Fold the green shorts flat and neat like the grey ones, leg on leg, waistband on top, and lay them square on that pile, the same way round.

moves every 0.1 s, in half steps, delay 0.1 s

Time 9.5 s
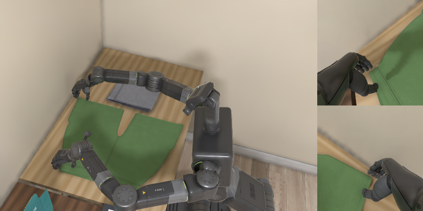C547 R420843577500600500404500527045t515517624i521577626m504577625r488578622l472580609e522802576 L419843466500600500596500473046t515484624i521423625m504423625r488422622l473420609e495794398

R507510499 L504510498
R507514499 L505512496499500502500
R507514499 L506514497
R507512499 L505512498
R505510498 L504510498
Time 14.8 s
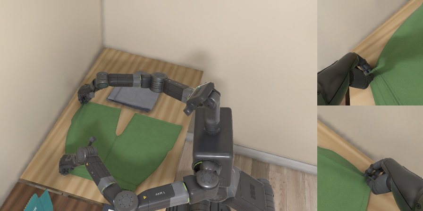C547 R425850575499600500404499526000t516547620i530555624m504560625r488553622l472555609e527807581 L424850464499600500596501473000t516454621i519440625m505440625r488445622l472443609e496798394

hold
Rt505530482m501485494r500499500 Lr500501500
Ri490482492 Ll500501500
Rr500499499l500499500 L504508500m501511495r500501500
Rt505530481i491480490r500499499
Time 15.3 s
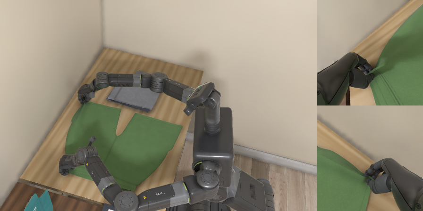C547 R425850575499600500404499527000t515548620i527556625m504560626r488552622l472554609e527807581 L424850464499600500596501473000t517454621i520440625m503441624r488446622l472444609e496798394

Ri493478489m500484493r500499500
Rr500499500 Lt504469480i500525489
Ri496476488l500499500
Ri497475488
Lm501511495
R504502505 L504504500
R506490506 L504498500
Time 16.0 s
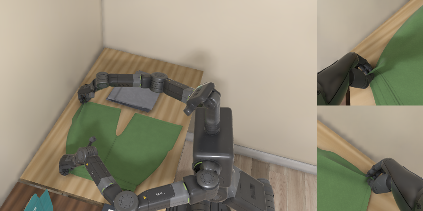C547 R425850575499600500404499526000t512548620i522558626m501559626r488551621l472552609e527807581 L424850464499600500596501474000t517454621i520440625m503442624r488446622l472444609e496798394

R507478504 L504492500499500497500
R506466501 L505484498t504468480
R505458498501500498500t508530481r500499500 L505478498m501509496
R508456498 L505476496r500501500l501501500
R509456496 L505476496499500497500i499526489m501508497
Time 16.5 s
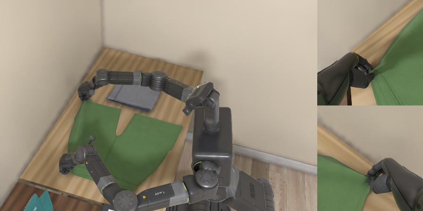C547 R426845576500600500404500527000t512549620i522558626m501559626r488551621l472552609e527805582 L425848464500600500596500473000t517454621i521440625m503445623r488446622l472444609e496797394

R511454497 L506476497l500501500
R514452496 L508474498t504468480m501508496
R516448495 L509472496t504467479i499526488m501508496r500501500l500501500
R517448494 L510472494
R522448494 L512472495
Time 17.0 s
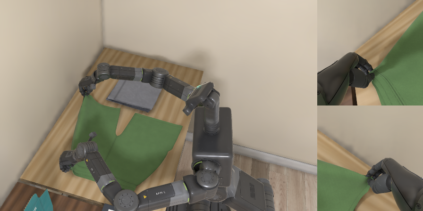C547 R428833575501600500404501527000t512549620i522558626m501559626r488550621l472552609e528801584 L426842464501600499596499473000t518454621i521440626m503446624r488448622l472446609e496794393

R526448492 L513472494l500501500
R528448491e507476511 L515472495m501507497
R531448490 L517472494
R534446489 L519474495i496527488
R536448489 L520474493r500501500
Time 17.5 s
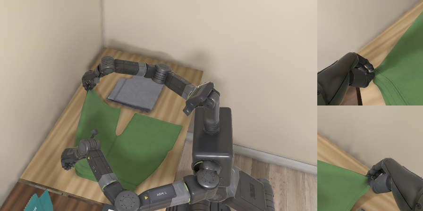C547 R435819573501600500404500527000t512549620i522558626m501559626r488550621l472552609e531795588 L429834463501600500596499474000t519453621i523440626m504449623r488448622l472447609e497791390

R539448488 L521474491e505484487
R545452486 L524474491t503467479
R546454487 L526476492
R547456486 L526476492
R550458485 L528478491
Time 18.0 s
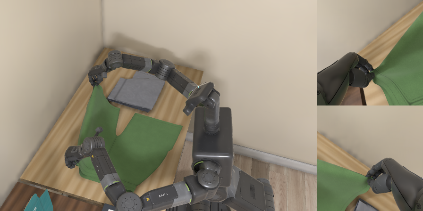C547 R445808570500600501404500527000t512549620i522558626m501559626r488550621l472552609e535792591 L434829461501600500596499473000t518453621i521439626m504449623r488449622l472447609e498788386

R553460484 L528478491
R555462485 L529480489
R556466483500500500500 L530482492
R556472483e525488517 L531486490501500503500
R558474482501500503500 L531486490502500505500
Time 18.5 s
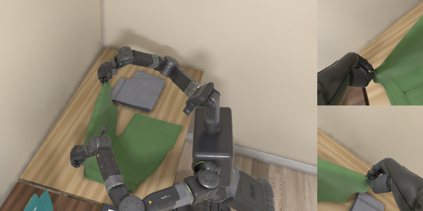C547 R459798566500600501404500527000t512549620i522558626m501559626r488550621l472552609e542789596 L442824459501600500596499474000t518452622i521439626m504449623r488449622l472447609e501786381

R558476482502500505500 L532486488502500505500
R560478483501500507500 L532490488502500505500
R558482482502500505500 L531490490502500505500
R557486484502500505500 L529494489502500505500
R556488483502500505500 L529494489502500505500
